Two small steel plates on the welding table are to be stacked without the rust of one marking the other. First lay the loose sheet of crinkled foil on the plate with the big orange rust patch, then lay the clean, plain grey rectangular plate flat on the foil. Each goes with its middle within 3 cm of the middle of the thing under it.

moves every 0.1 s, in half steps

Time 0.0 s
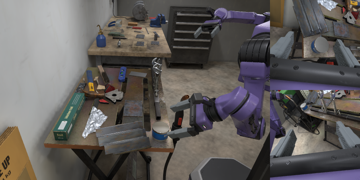C531 R602573530439539431435525572094e719558577 L536607381429560536520468593094e623629402

hold
R500494500 L500494500
R500480500e500482500 L500480500e500482500
R500462500e500462500 L500462500e500464498
R500444500e500448500 L500446500e499448496
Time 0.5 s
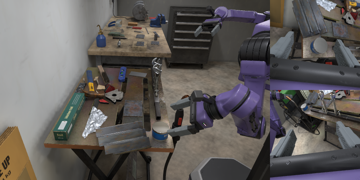C531 R602570531439539431435525572094e719555577 L536604381429560536520468593094e623626402

R500440500e500444500 L502440500e497446495
R500442500e500446500 L500442500e497448496
R500448500e500448500 L500448500e500448500
R500460500e502452500 L500460500e504450507
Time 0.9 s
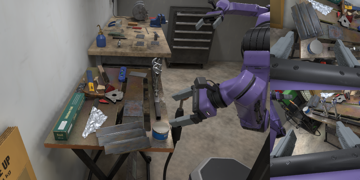C531 R602560530439539431435524572094e719546577 L536594381429560536520468593094e622617401

R500476500 L500476500e504466509
hold
hold
hold
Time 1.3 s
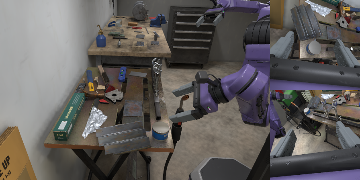C531 R602557531439539431435525572094e719541577 L536591381429560536520468593094e623613403

hold
L500498498500498500500
L497498495500494500500
L491498487502488502500
L486498480502482502500
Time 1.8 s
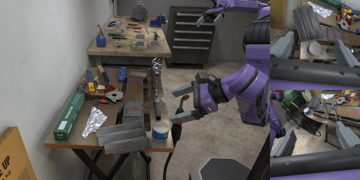C531 R602557530439539431435524572094e719541577 L535591380427560533516468593094e622613403

L482496473505476503500
L479494466505468503500e466508533
L477492458507460505500e458510543
L478492449509452504500e449508549
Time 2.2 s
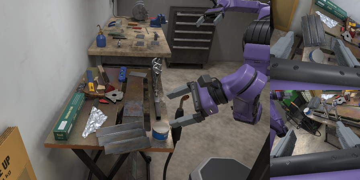C531 R602557530439539431435524572094e719541577 L531590373421557520499465594094e617614408

L480494441513446505500e446506554
L484494432518438507500e439504559
L491496426520432506500e432498567
L503500422524426505500e427492572
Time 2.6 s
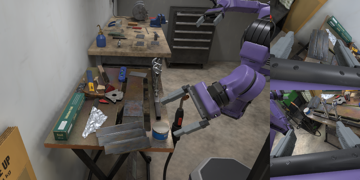C531 R602557530439539431435524572094e719541577 L529589362416554496467455583094e607615418

L512504420526422507500e422484577
L523512422528420507500e419476582
L532518428528420507500e413464587
L537526440526426507500e412452591
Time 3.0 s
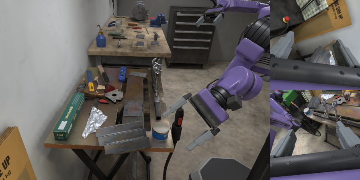C531 R602557531439539431435524572094e719541577 L533591349422553467438441551094e593612431

L537532452521434504500e415440593
L531534469515446501500e417428592
L519534484506458499500e421416593
L506530499497470496500e425404595
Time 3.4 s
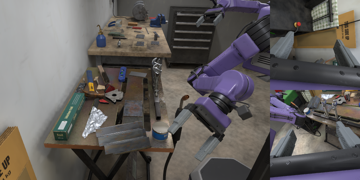C531 R602557530439539431435524572094e719541577 L537597343435556449427437525094e579600447

L492526510491480494500e431390591
L483518518486486491500e438376586
L478510525484490489500e446366578
L475502529484490489500e457356570
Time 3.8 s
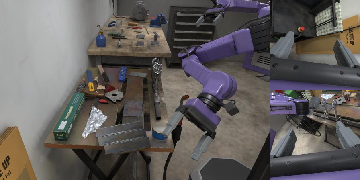C531 R602557531439539431435524572094e719541577 L535600346442554439422442524094e568581462

L476496533485492489500e467350560
L477490535487490486500e479346547
L479484537489492484500e487338537
Re500502500 L481480538490492482500e499340527
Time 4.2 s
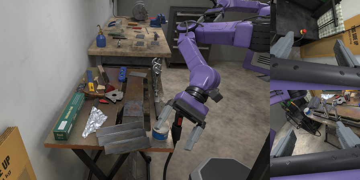C531 R602557531439539431435524572094e719541577 L531598352450553432416451524094e563555471

L486474540492492481500e509340514
L488470539494494481500e520344506
L491466538496494480500e527350493
L497462537498496478500e535356483
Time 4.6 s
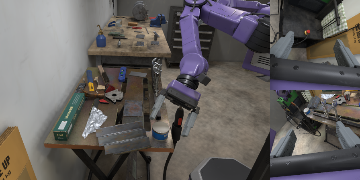C531 R602557531439539431435524572094e719542577 L529593359459556428410462522094e566528473

L499460535500496478500e542364477
L503458534502498477500e549374470
L506456529502498479500e552384463
L509456527502500479500
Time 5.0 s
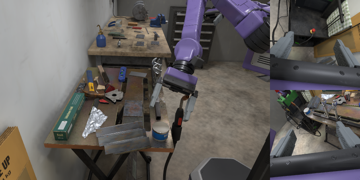C531 R602557531439539431435525572094e719542577 L529586365467562428406474521094e574505468

L511458524504500481500
L513460522504500481500
L514462518505502483500
L513464516503502483500
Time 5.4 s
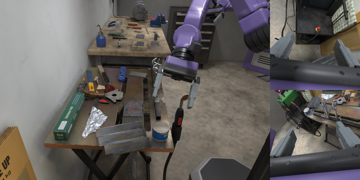C531 R602557531439539431435525572094e719542577 L532579369474567430404484521094e583490460

L515468513503502485500
L515470511504502487500
L514474509504502489500
L511478506504502491500
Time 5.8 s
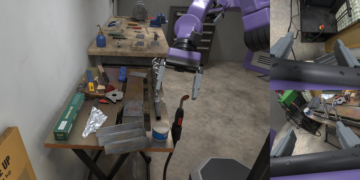C531 R602557531439539431435525572094e719542577 L534574371478570432403492522094e592482454

L509482504502502491500
L507486503503502493500
L505492503
hold
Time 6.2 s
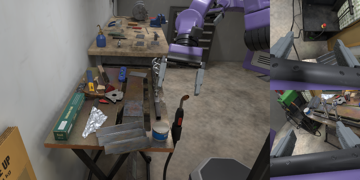C531 R602557530439539431435524572094e719542577 L535571371480572433403495523094e596479450

hold
hold
L482510510
L461520520502500498500
L434534536505498497500
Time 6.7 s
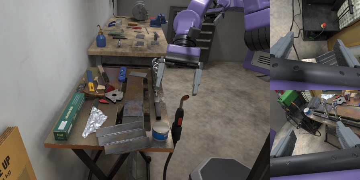C531 R602557530439539431435524572094e719542577 L533573373480572433403495523094e594479450

L415542546507498496500
L402550552509498496500
L399552555509498496495
L397554557510496498500e420542488
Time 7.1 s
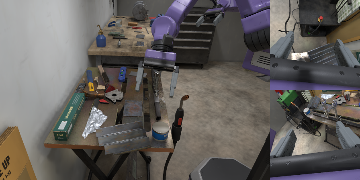C531 R602557531439539431435524572094e719542577 L517581381483575436402497522089e582484447

L395554558510496498497e422548487
L395554558512496498500e423552483
L395554558511498496497
R500500500 L395552558511498496500
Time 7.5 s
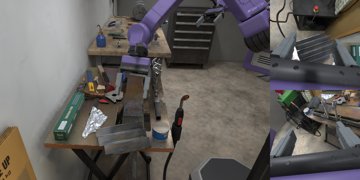C531 R602557531439539431435524572094e719542577 L499590391487579440402498519083e568493445

L395552558511498496500
L395552558512498498500
L397554555512498498500
L399556555510498498500
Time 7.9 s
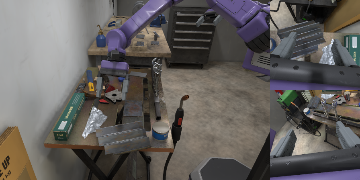C531 R602557531439539431435524572094e719542577 L482599401490583446401500517083e556506441

L402558552510498498497
L414562548508498498500
L426564539508498498500
L447564529
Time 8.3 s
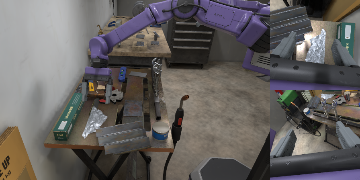C531 R602557531439539431435524572094e719542577 L466610410493586449401501515083e546526437

L465562517
L482554510
L491546504
L496528503
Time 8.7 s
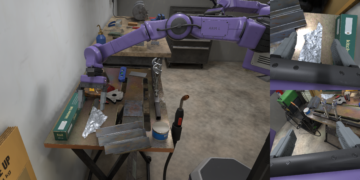C531 R602557531439539431435524572094e719542577 L462619412493587450401501515080e544542435

L498514500
hold
hold
hold
R500504500 L500504500
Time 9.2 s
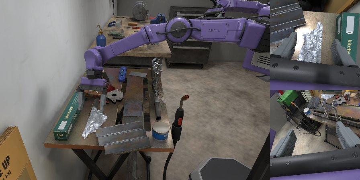C531 R602557531439539431435524572094e719542577 L461621412493587450401500515080e544544434

R500518500e500514500 L500516500e500514502
R500536500e500534500 L500536500e500532502
R500554500e500552500 L500554500e500550502
R500560500e500560500 L500562500e500560500
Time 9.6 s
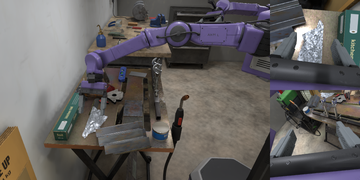C531 R602562530439539431435525572094e719547577 L461627412493587451401500515080e544549435

R500562500e500560500 L500562500e500562500
R500556500e500556500 L500556500e500556502
R500540500e500544500 L500540500e500540502
hold
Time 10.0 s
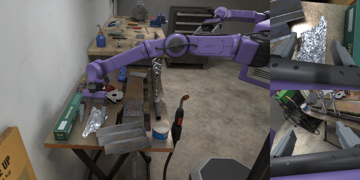C531 R602572531439539431435525572094e719556577 L461637412493587450401500515080e544559435

hold
hold
hold
hold
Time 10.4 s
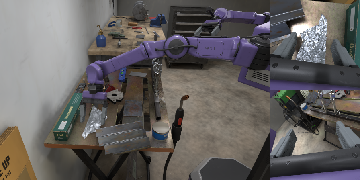C531 R602573531439539431435524572094e719557577 L461637412493587450401500515080e544559435

L500500500500500500503
L500502498
L499504496
L499508494
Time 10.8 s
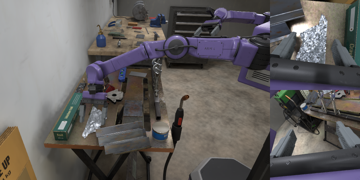C531 R602573531439539431435524572094e719557577 L461637412493587450401500515083e544560435

L499512496
L500514498
L500514500
L500514500
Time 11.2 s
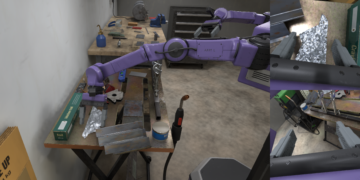C531 R602573531439539431435525572094e719557577 L461640412493587450401500515083e544562434

L500514500
L500514500
L500514500
L500500500
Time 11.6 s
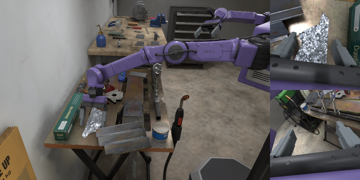C531 R602573531439539431435524572094e719557577 L461641412492586450401500515083e544565434

hold
hold
hold
hold
hold
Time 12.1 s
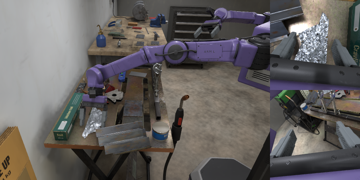C531 R602573531439539431435524572094e719557577 L461641412493587450401500515083e544564434

hold
L500498500500500500497
L500498500500500500496
hold
L500500500500500500497
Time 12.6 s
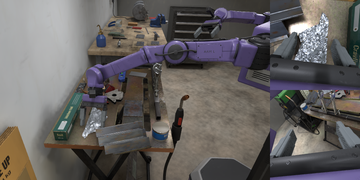C531 R602573531439539431435524572094e719557577 L461641412493587450401500515079e544564434

hold
L500500500500500500497
hold
L502500500500500500497
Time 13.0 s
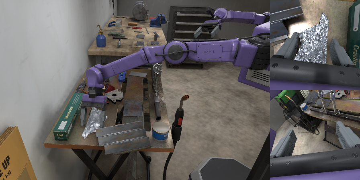C531 R602573531439539431435524572094e719557577 L461641412493587450401500515073e544564434

hold
L500498500500500500497
L500498500
L500500500500500500497
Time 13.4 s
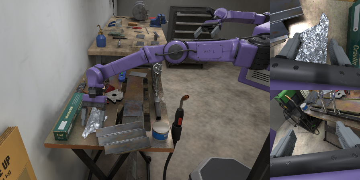C531 R602573531439539431435524572094e719557577 L461641412493587450401500515067e544564434

hold
L500500500500500500497
hold
hold
L500498500
